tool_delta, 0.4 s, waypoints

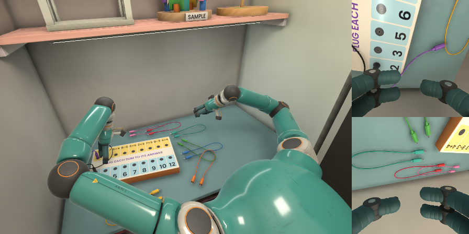R 108 524 847, -53 72 44, -80 -26 -54, 22, tips 0 -20 129, 12 19 131, -12 19 131. L -319 549 553, -18 96 -21, 42 -11 -90, 22, tips 0 20 130, 12 -19 131, -12 -19 131. Base. Camera 716, -2 54 84, 100 4 0

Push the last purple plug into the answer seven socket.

R500500500500500500499t500501499i500500500m500500500 L498524514489510438499t500500499i500500500m500500499
